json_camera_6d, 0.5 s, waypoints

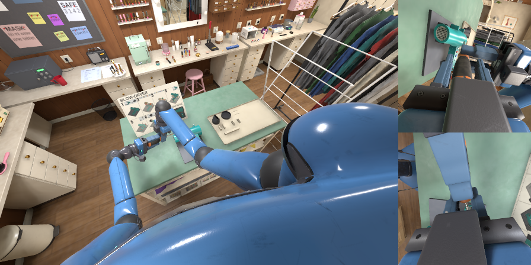R -226 33 806, -22 69 69, -67 -62 41, 27. L -251 45 787, 69 -34 63, 25 -71 -66, 46. Base. Camera 860, 0 -56 -83
{"right": {"position": [-0.226, 0.033, 0.806], "rotation": [-0.712, 0.365, -0.599, -0.666, -0.621, 0.412], "gripper": 0.027}, "left": {"position": [-0.251, 0.045, 0.787], "rotation": [-0.674, -0.616, 0.408, 0.252, -0.711, -0.657], "gripper": 0.046}, "base": [0.000, 0.000, 0.000]}

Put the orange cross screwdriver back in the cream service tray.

{"right": {"position": [-0.184, 0.029, 0.821], "rotation": [-0.734, 0.362, -0.575, -0.647, -0.633, 0.426], "gripper": 0.000}, "left": {"position": [-0.279, 0.059, 0.761], "rotation": [-0.675, -0.614, 0.408, 0.251, -0.712, -0.656], "gripper": 0.046}, "base": [0.000, 0.000, 0.000]}
